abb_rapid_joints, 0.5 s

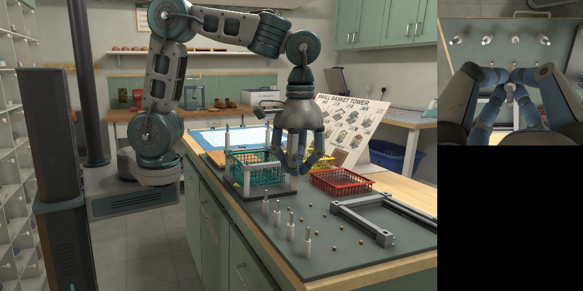R joints 83 -45 5 106 1 68 -76, 348 -378 166, 1 -1 -100, 80 60 0, 10, tips 0 -15 157, 15 0 157, 0 14 157, -14 0 157. Torso joints 586. Base. Camera -86 -868 391, 42 87 -26, 90 -43 -1
MoveAbsJ [83.3,-45.0,5.2,105.7,0.6,68.4,-75.6], vmax, fine, tool0;
g_MoveTo 9.5;
Set_thumb [0.0,-15.0,156.8];
Set_index [14.6,0.0,157.4];
Set_middle [0.0,13.5,157.4];
Set_ring [-13.9,0.0,157.4];
Set_torso [586.5];
Set_base [0.0,0.0,0.0];

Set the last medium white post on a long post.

MoveAbsJ [79.2,-57.3,-13.8,119.1,0.0,74.6,-58.7], vmax, fine, tool0;
g_MoveTo 0.0;
Set_thumb [0.0,-1.9,149.5];
Set_index [-6.4,0.0,145.3];
Set_middle [0.0,-6.8,144.2];
Set_ring [7.4,0.0,144.3];
Set_base [0.2,0.0,0.0];
